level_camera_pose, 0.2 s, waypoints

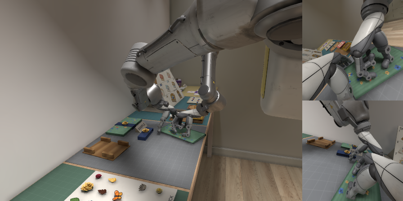R 118 408 856, -34 93 -16, -77 -17 61, 14, tips 16 29 122, 18 71 124, 7 47 80, -11 44 71. L 80 402 929, 0 100 0, -71 0 -71, 104, tips 8 19 128, 25 -122 129, 6 -122 130, -11 -123 126. Camera 426, -1 27 96, 100 4 0
R530602464466593484423483561014t500500500i500500500m500500500r500500500 L520600482500600500429500429104t500500500i500500500m500500500r500500500

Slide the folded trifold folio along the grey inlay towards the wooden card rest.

R530602464466593483423483561013t500501500i500500499 Lt500501500i500499500
